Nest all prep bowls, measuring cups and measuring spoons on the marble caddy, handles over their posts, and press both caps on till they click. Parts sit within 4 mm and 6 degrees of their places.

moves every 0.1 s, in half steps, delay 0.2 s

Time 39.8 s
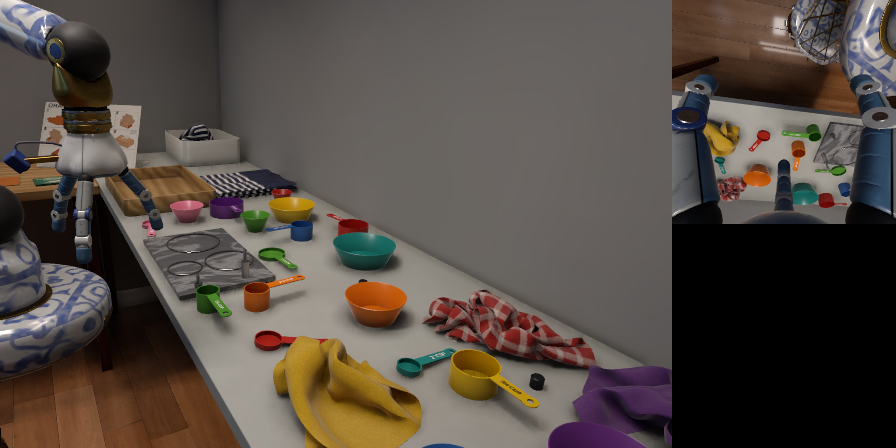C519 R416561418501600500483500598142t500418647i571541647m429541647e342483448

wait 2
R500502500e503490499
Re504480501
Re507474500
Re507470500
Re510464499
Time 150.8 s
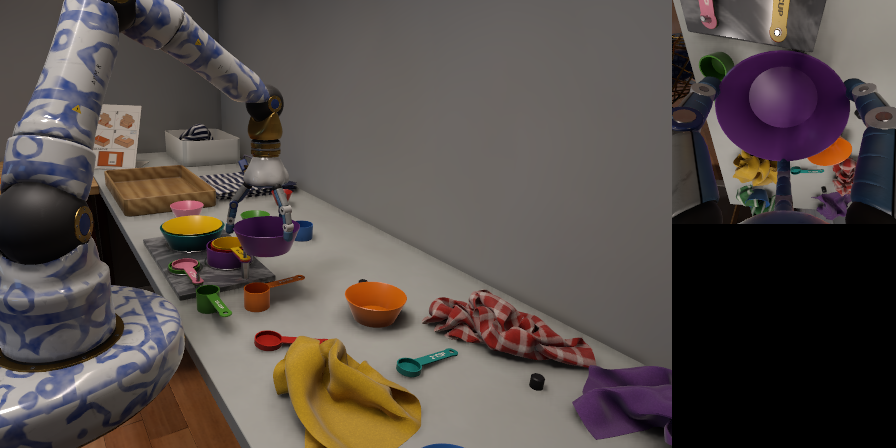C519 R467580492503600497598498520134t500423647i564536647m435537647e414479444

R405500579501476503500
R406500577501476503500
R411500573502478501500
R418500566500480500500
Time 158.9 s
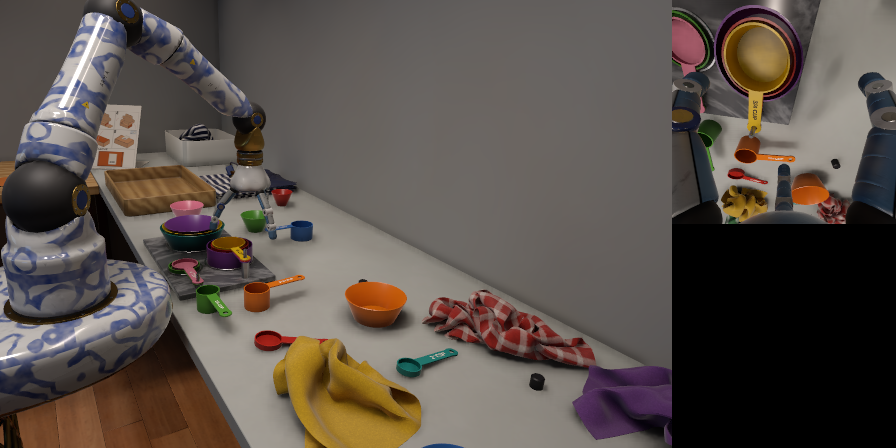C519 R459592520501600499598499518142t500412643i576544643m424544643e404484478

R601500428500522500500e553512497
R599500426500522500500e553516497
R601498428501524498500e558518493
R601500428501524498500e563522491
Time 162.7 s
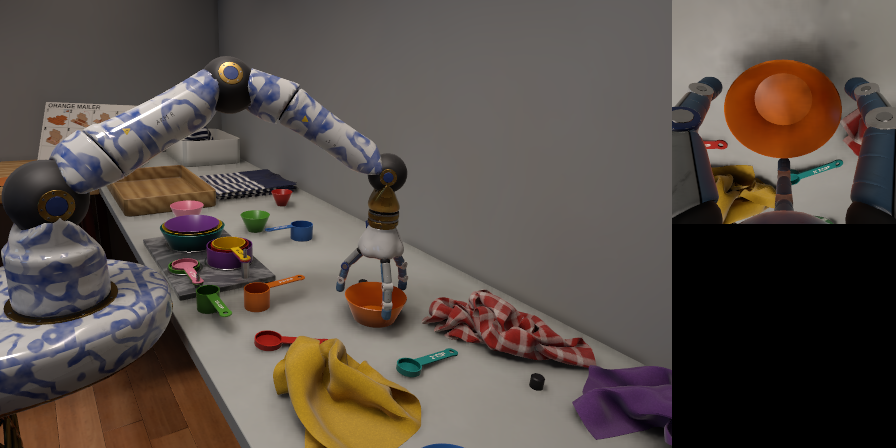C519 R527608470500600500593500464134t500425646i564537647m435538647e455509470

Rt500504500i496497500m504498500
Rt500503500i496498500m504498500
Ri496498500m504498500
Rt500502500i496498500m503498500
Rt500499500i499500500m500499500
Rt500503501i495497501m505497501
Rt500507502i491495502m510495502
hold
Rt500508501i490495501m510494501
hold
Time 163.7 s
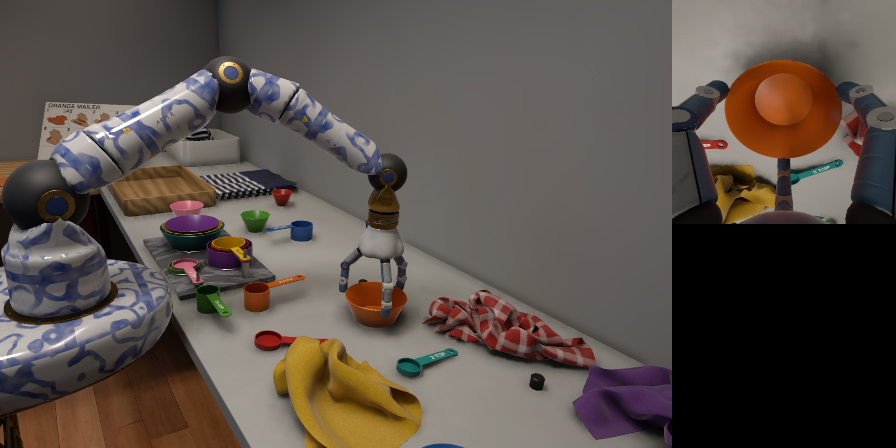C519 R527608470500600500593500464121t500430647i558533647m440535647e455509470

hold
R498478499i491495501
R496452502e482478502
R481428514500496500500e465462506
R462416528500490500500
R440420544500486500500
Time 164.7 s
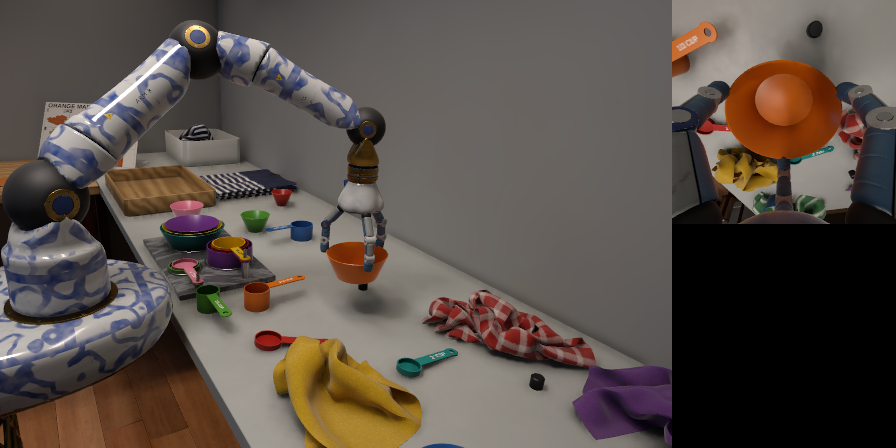C519 R514586480500600501597500474121t500431647i558533647m440534646e439494471

R403486570499478502500e430472509
R402492572499478502500
R400496571499478502500
R401498569499478502500
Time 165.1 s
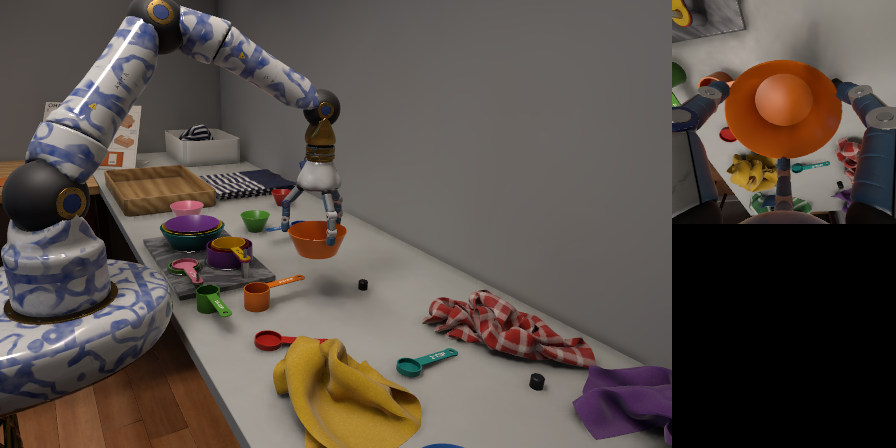C519 R493582495501600500600499490121t500431647i558533647m440534646e423485472

R401498569501478503500
R402500572501478503500
R403500570500478500500
R401500569500476500500
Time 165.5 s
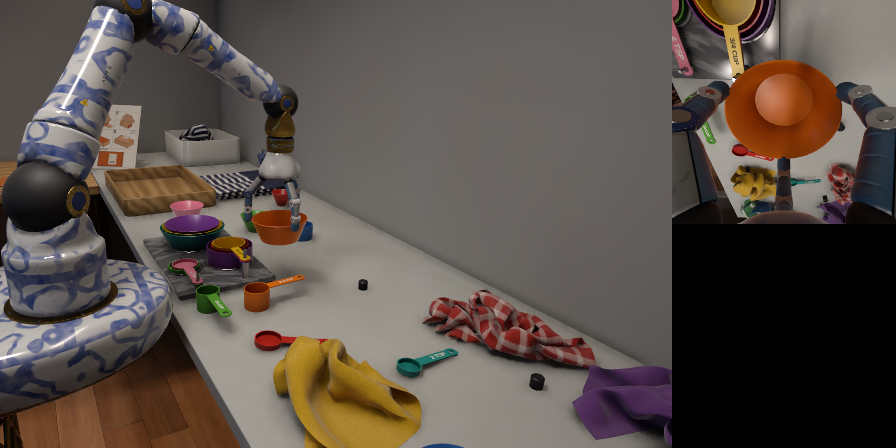C519 R471581511500600500600500508121t500431647i558533647m440534646e410481472

R401498569501476503500e458504513
R403498570501478503500
R403500570500478500500
R401500569500478500500
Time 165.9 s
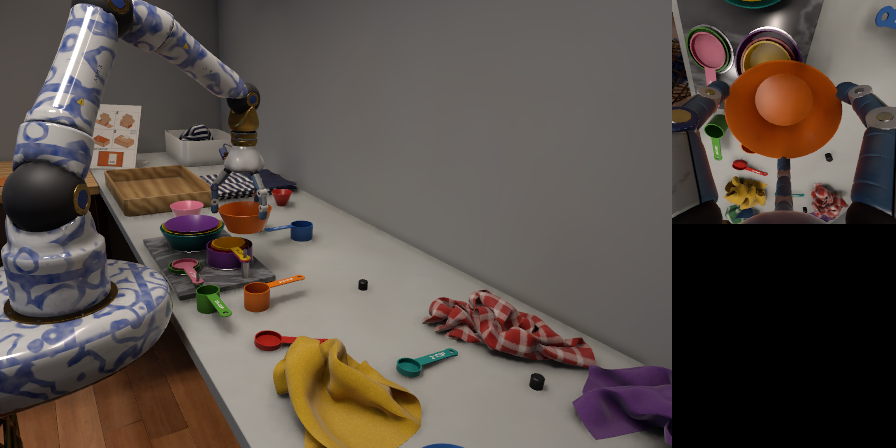C519 R449581526500600499597500525121t500430647i558533647m440534646e400481474

R403500567501478503500
R406500565501480503500
R417500560502482501500
R437500545502484501500t500507501i492494501m510494502
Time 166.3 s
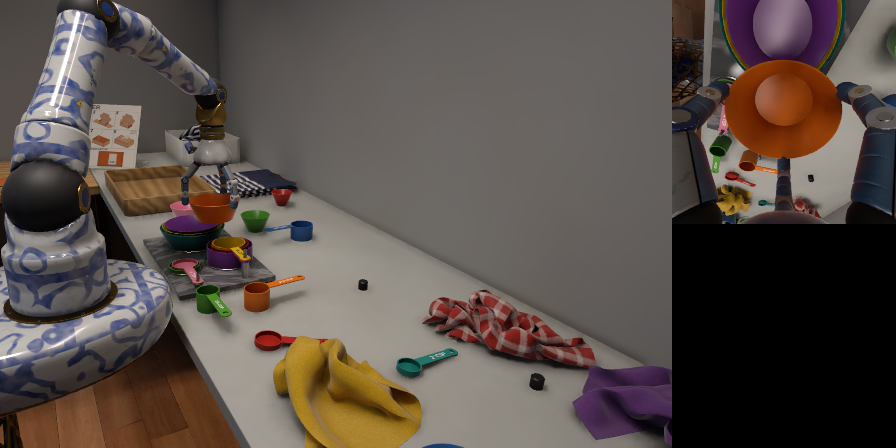C519 R427581542500600499591500541121t500431647i558533647m440534646e393484478

R460500528502490501500
R482500512
hold
R501498498
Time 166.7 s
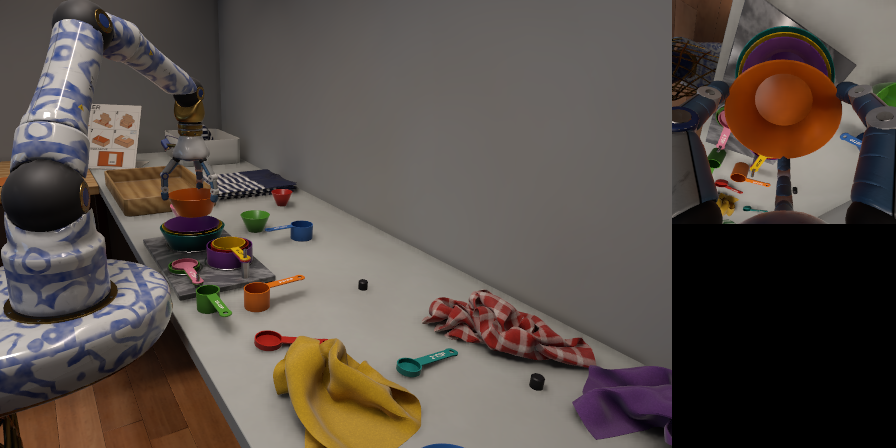C519 R413581552500600499586500551121t500430647i558533647m440534647e388488482

hold
R500502500t500506501i492495501m509494502
R497514501t500505501i493496501m507495502
R496528499501500503500t500504501i494497501
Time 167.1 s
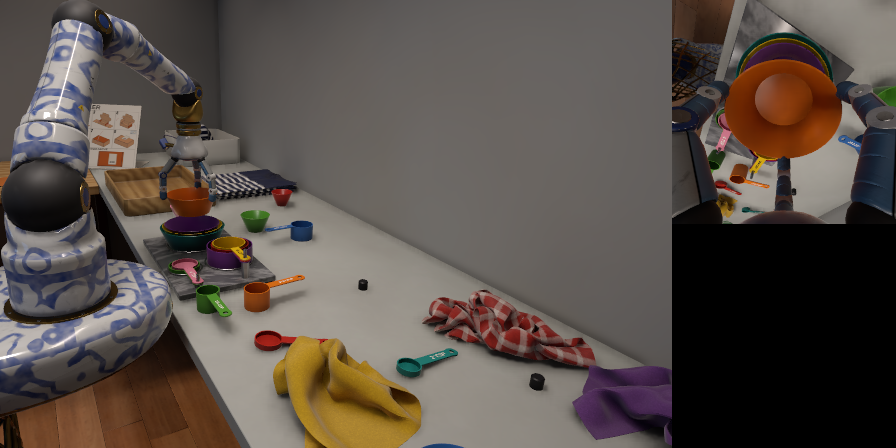C519 R413581553500600499586500551121t500430647i558533647m441534647e388488482

R497538501i495498501m506496501e494514513
R500542500t500504501m505497501
R498544499t500504500i496498500
R501542498
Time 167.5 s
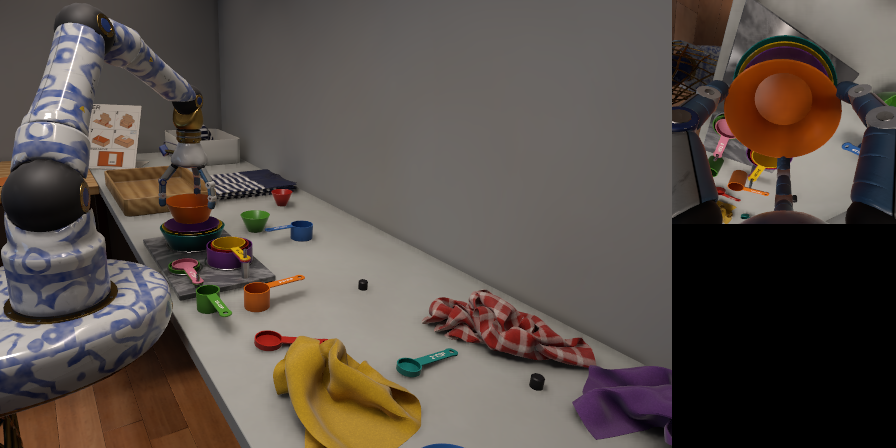C519 R412587553499600499586501551122t500429647i558533647m440534647e387490484

R500534500t500503500
R500528500i496498501m504498501
hold
R501502498
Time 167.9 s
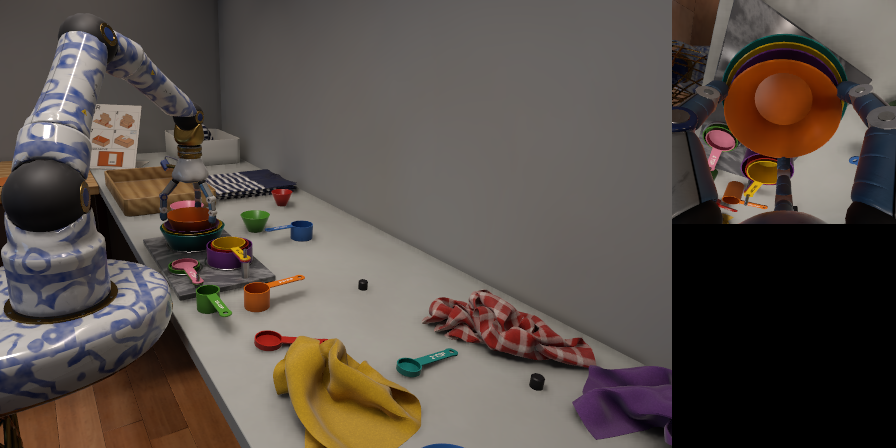C519 R412596553499600499586501551122t500429646i559533646m440534647e387494487

hold
hold
Rt500499500i500500501m501500501
hold
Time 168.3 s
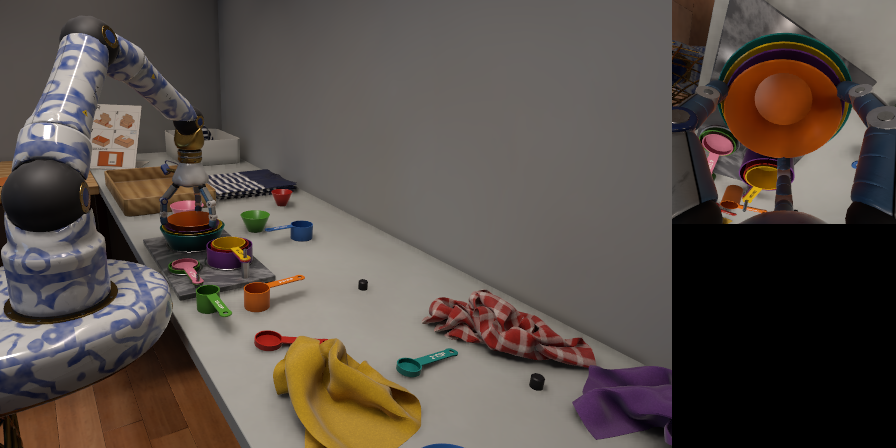C519 R412598553499600500586501551122t500429646i559533647m440534647e387494488

hold
R500500500i500500501m501499500
Ri501501500
Ri502502500m498501500
Ri502502499
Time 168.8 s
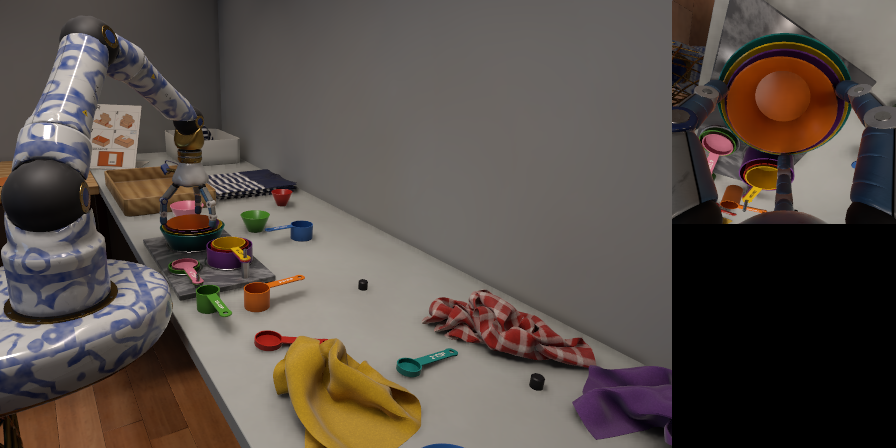C519 R412598553499600500586501551123t500428646i560534648m441534648e387494488

Rt500501500i502502499
Ri502502499m498501499
Rm498502500
Rm498501499
hold
R500496500t500503500i498499500m501500499
R503480495t500509500i493496500m505497499
R512462486498502499500t500512501i490494500m510495500
R534458460494510501500t500509500i490494500m510494500
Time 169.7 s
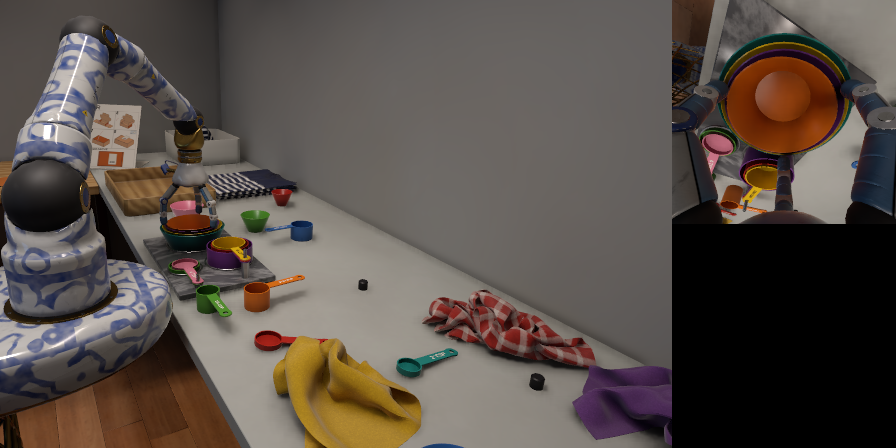C519 R412598553499600500586501551128t500430646i562536647m437536647e387494488

R556466434492518502500t500505500i490494500m511494500
R571480418490520501500t500503500i490494500m510494500
R577492409488522499500t500503500i490494500m510494500
R578498408487524501500t500505500i490494500m510494500
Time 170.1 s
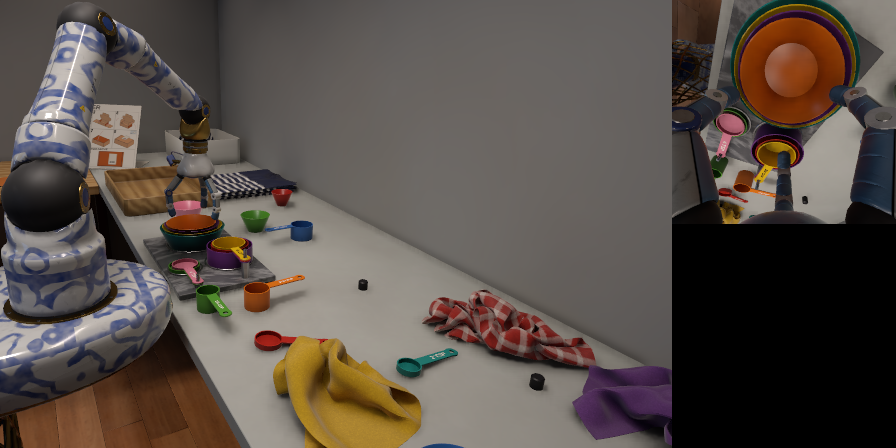C519 R419590544498600497589503545103t500441647i551530647m447531647e390488482

R579500406487524501500t500507500i490494500m510494500e523488484
R579500406487522498500t500509500i490494500m510494500
R579500406487522498500t500509500i490494500m510494500
R581500407487522498500t500510500i494497500m510494500
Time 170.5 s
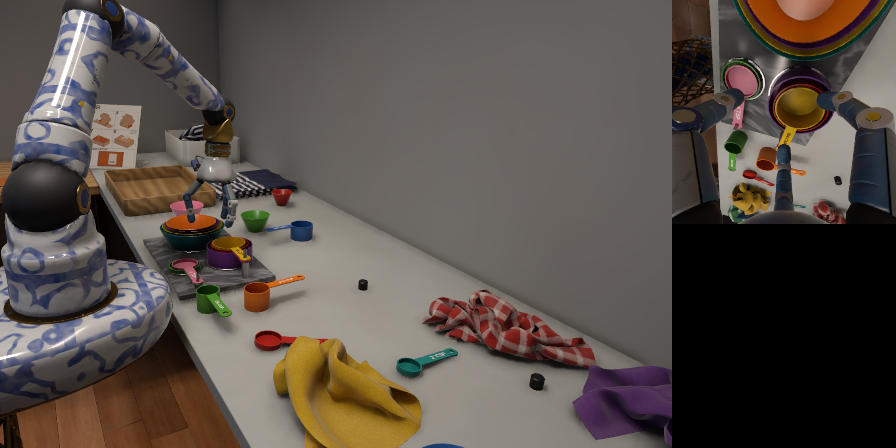C519 R436589524496599490596507528082t500446647i540523647m459524647e396483477

R578500408488522497500t500512500i495498500m504497500
R578500408486522496500t500512500i496498500m504498500
R578500408486522496500t500501499i496498499m503498499
R579500406486522496500t500501499i494496499m506497499e533510508
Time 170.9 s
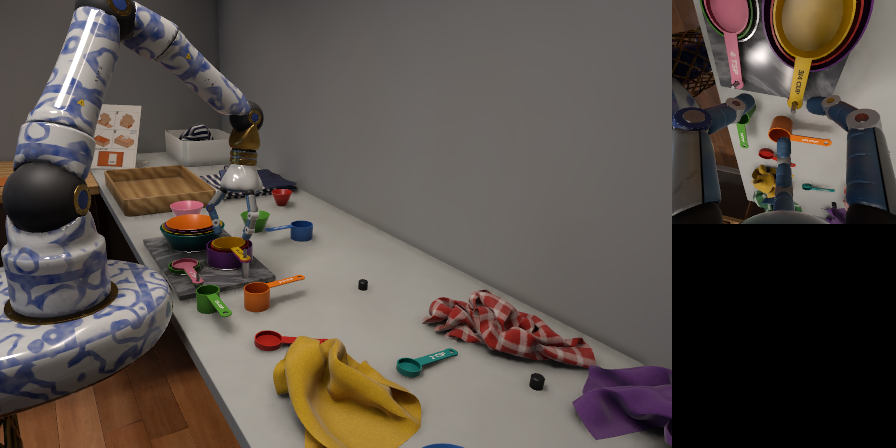C519 R453589503495598482599508511059t500458647i531518647m470517647e403482474

R578498408486522496500t500504500i499499500m501499500e537514510
R578500408487522494500t500505500i498498500m502499500e542518509
R580500409487522494500
R578500408487522494500t500501500i502501500m499501500
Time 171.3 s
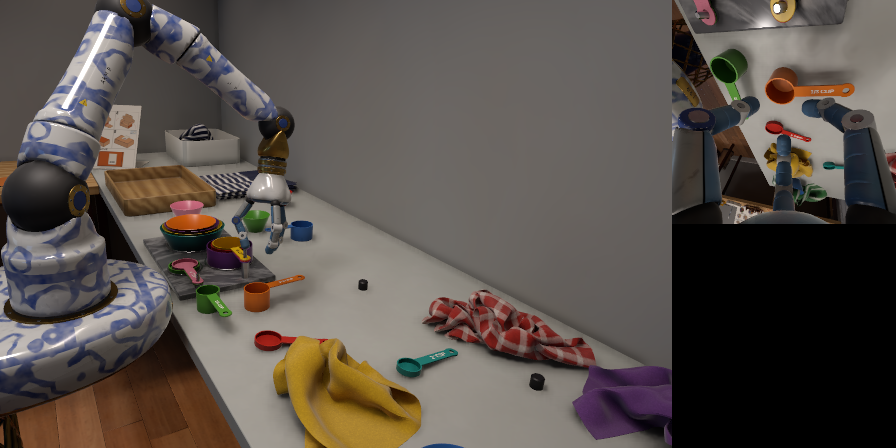C519 R470589482493596473600505493049t500463646i526515646m474515646e412484475

R578500408487520494500
R578502408487520494500
R578502408487520491500
R575500408487520491500
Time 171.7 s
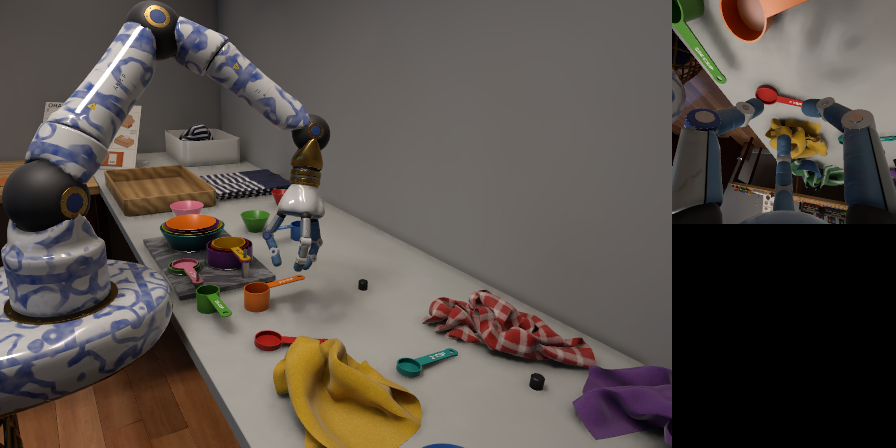C519 R488589461491594466597501476048t500467646i527515646m473516646e424489476

R575500408487520491500e563542496
R578502408487520491500e566548491
R580502409488520489500e569548483
R578500408488518489500
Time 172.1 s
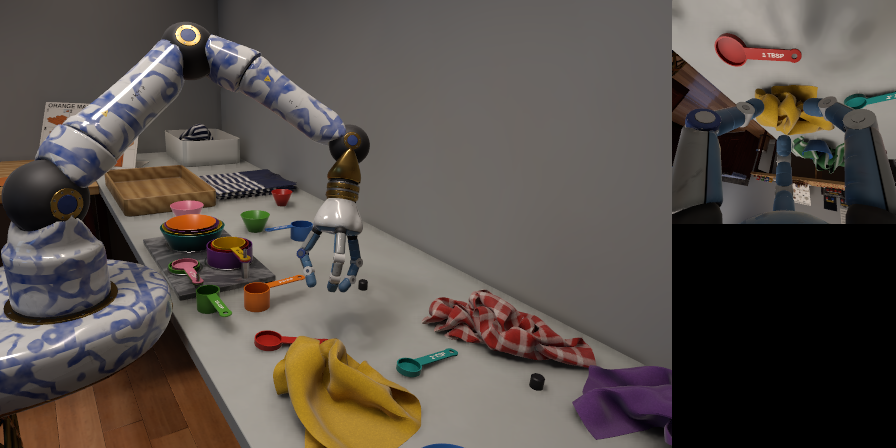C519 R505589440490590458592493461049t500467646i528516646m472516646e438497475

R577502409488518489500
R577504409486518488500
R578506408486518488500
R577510409486518488500
